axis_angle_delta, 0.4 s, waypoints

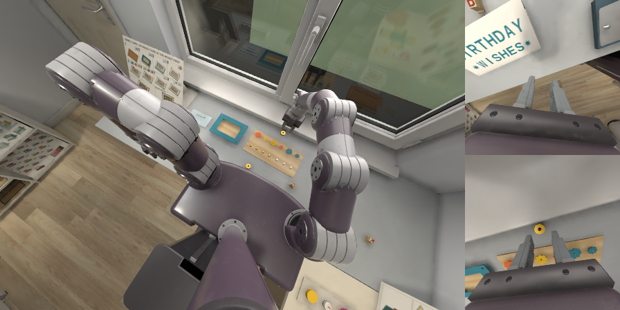R 540 -9 61, 0 -1 -100, -8 -100 1, 37. L 62 455 126, -1 -1 -100, -51 -86 1, 32. Base. Camera -10 30 822, 31 18 -93, 50 -87 0

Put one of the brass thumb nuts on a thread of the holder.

right position: 0.1 0.6 -5.5; rotation: -0.21 -0.17 0.96 0.4
left position: 0.0 0.0 0.0; rotation: 0.30 -0.95 -0.03 0.1
base: 0.0 0.0 0.0
